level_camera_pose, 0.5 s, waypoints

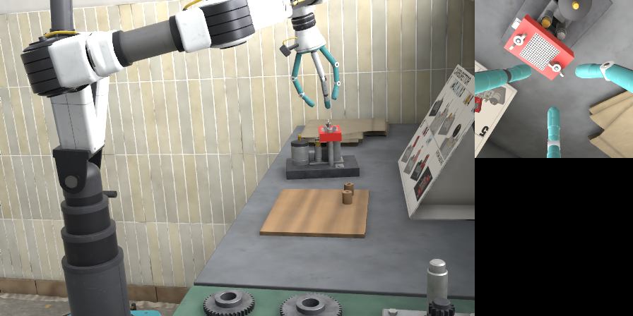R 212 278 1541, 22 97 10, -8 -8 99, 58, tips 0 -36 200, 30 17 200, -30 18 200. Base. Camera 468, -2 26 96, 100 7 0
R553569635522597510492492599058t500500500i500500500m500500500 B500500500

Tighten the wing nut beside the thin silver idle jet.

R542553630559575529440518578058m501500500
